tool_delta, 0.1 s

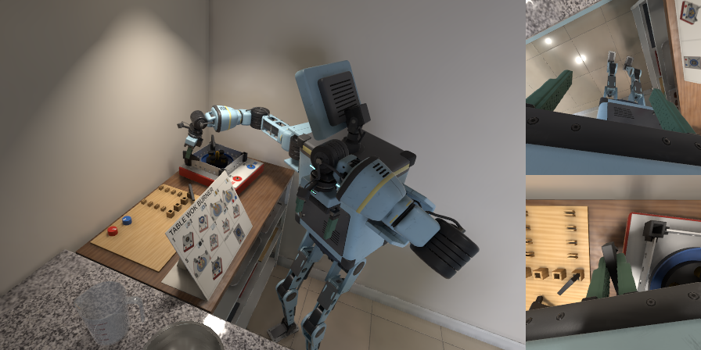R -303 766 1321, -27 96 4, 13 0 99, 12. L 195 538 624, 0 100 0, -55 0 83, 110. Base. Camera 1825, 5 54 84, 99 -10 0

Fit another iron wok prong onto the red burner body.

R514549489508499470488 L500500500 B500500500
